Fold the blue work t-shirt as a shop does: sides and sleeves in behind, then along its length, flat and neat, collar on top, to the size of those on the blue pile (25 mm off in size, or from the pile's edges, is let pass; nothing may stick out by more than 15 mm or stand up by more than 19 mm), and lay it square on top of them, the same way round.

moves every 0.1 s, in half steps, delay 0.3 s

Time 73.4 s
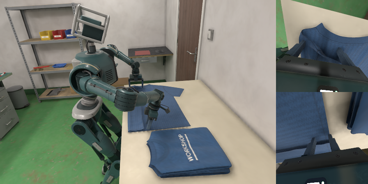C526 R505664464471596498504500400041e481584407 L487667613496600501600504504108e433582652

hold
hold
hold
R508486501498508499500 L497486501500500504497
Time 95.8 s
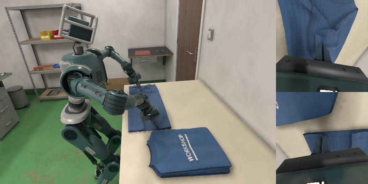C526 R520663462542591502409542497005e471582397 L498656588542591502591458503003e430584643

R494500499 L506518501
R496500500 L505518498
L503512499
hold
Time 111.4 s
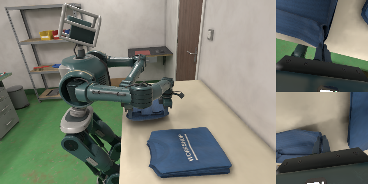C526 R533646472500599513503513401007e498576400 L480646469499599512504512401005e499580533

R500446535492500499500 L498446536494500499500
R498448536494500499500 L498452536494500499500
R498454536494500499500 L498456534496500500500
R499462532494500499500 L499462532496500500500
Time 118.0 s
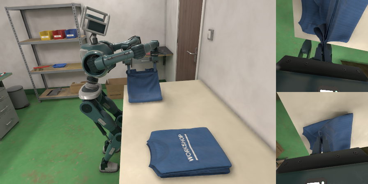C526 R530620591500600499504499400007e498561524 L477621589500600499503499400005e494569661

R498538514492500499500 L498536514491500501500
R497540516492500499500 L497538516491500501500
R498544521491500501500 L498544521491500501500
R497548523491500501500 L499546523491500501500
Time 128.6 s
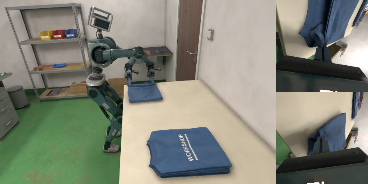C526 R528660617503560420502420440005e498583607 L475661614503560420502420440004e480623732

hold
hold
R501498498500500500510 L499498497500500500504
R501496498500500500507 L499498497500500500508
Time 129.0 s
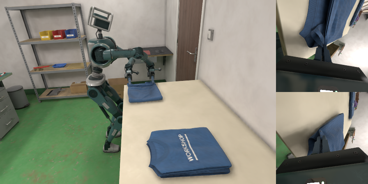C526 R528660617503558418502418442005e498584609 L475661615503558418502418442004e479624734

R499496497 L499496497
R499496497500500500507 L501496498500500500515
R501494498 L501494498
R501494498500500500513 L501494498500500500522
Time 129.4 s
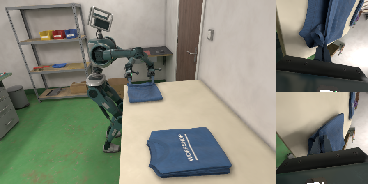C526 R528660617503558418502418442012e498584609 L475661614503558418502418442004e479624733

R500494500 L500494500
R499492502500500500505 L499494502500500500511
R499492506 L499494506
R500492511500500500505 L500492511500500500505
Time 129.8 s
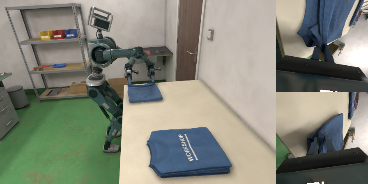C526 R528659617503558418502418442026e498583608 L475660614503558418502418442020e479624733

R501494513 L500492515
R500494515500500500505 L500494515500500500504
R497494516 L500494515
R497492516500500500505 L500494515500500500505
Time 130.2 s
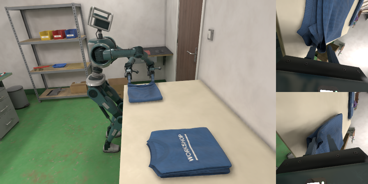C526 R528657618503558418502418442036e498582609 L475658615503558418502418442036e479623734

R500492515 L500492515
R500494515500500500504 L497492516500500500505
R500494515 L499494517
R500494515 L498494514
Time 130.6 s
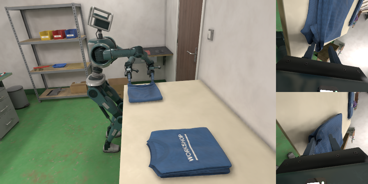C526 R528656621503558418502418442046e497582611 L475657618504558418502418442045e479621737

R501496509 L501496509
hold
R500500500
hold
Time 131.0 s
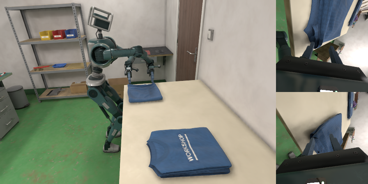C526 R528654624503558418502418442050e497582613 L474655622504558418502418442050e478620741

hold
R501492498 L499492497
R501482494 L499486493
R498480488 L500482489
R498484484 L502486486
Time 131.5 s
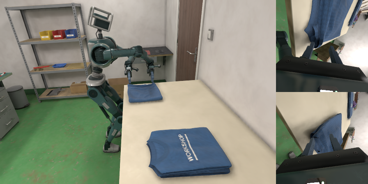C526 R528654625503558418502418442050e497582614 L474655622504558418502418442050e478620741

R499488476 L505490478
R500494470 L508494471
R499498462 L509498465
R498500460 L508500462
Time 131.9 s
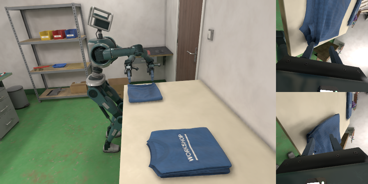C526 R528651622503558418502418442050e497579611 L475652619503558418502418442050e480619739

R498502458 L507502464
R499504461 L508506466
R498508469 L507508473
R499512478 L503510477
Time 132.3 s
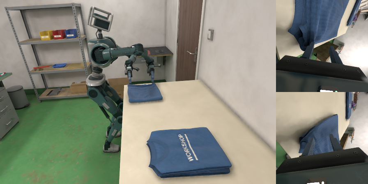C526 R527650613503558418502418442050e498576603 L477651611503558418502418442050e482620730

R501512483 L501512483
R501514487 L501514487
R499512491 L501512492
R500512496 L500510496
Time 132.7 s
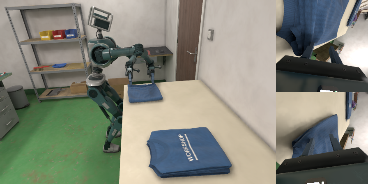C526 R527652608503558418502418442050e498576599 L478654606503558418502418442050e483621725

R501510498 L501510498
R500510500 L500510500
R500510500 L500510500
R500508500 L500508500
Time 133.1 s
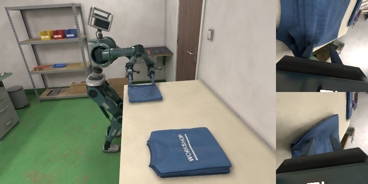C526 R527654607503558418502418442050e498577598 L478656605503558418502418442050e482622724

R500504500
hold
hold
hold
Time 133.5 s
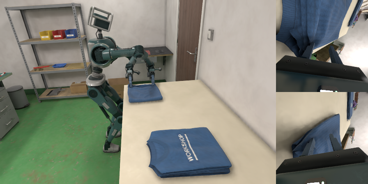C526 R527656607503558418502418442050e498578599 L478657605503558418502418442050e482623724

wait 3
L500502500
hold
R500502500
R500504500 L500502500
R500506500 L500504500
R500506500 L500506500
L500506500
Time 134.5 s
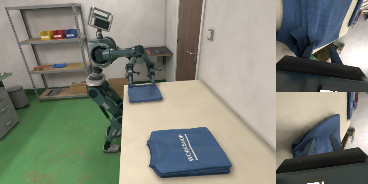C526 R527656607503558418502418442050e498578599 L478658605504558418502418442050e482623724

hold
R500502500
hold
hold
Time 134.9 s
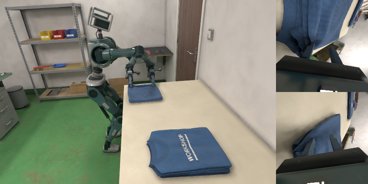C526 R527657607503558418502418442050e498579599 L478658605504558418502418442050e481624724

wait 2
R500502500 L502502501
R499504502 L502504501
R499504506 L501504507e503494508
R501502513 L498502514
R500502520 L498502519
R498502519 L498502519
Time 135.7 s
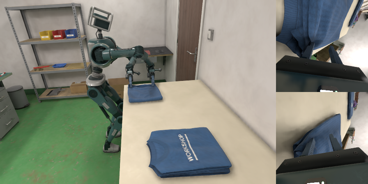C526 R527658607503558418502418443049e498579599 L478659605503557418502418443049e481624724

R498502519 L501502518
R500502520 L501502518
R500502520 L501502518
R499502517 L499500517
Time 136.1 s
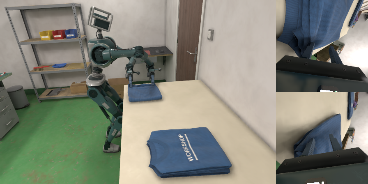C526 R527658610503557418502418443049e498580602 L477659609504557418502418443049e481623727

R499502513 L500500511
hold
hold
hold
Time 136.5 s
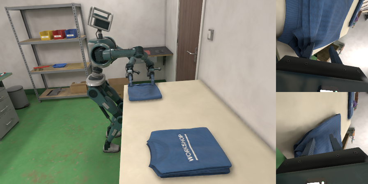C526 R527658614503557418502418443049e498581605 L477659612504557418502418443049e481622731

hold
L500502500
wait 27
R500502504 L500500504
R500502511 L500500511
R500502515 L500502515
R498502519 L498502519
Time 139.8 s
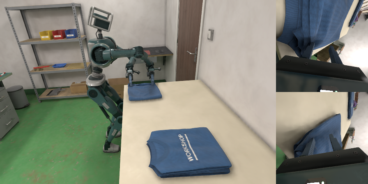C526 R527658614503557418502418443049e498581605 L477659612504557418502418443049e481622731

R499502522 L499502522
R499502523 L499502523
R500502526 L501502524
R499502528 L501502524
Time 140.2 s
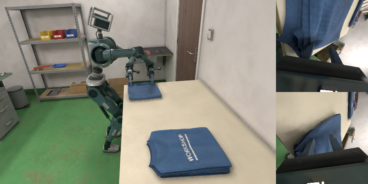C526 R527658617503557418502418443049e498582607 L477659616504557418502418443049e480622734

R499502528 L500502526
R500502526 L499502528
R500502526 L500502526
R498502525 L501502524
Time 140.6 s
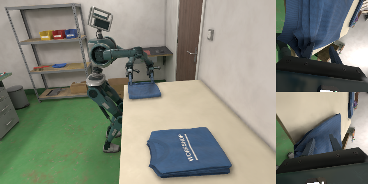C526 R527658623503557418502418443049e497584611 L477659621504557418502418443049e479621739

R499502523 L499502522
R500502520 L500502520
R501502518 L499502517
R500502515 L501502513
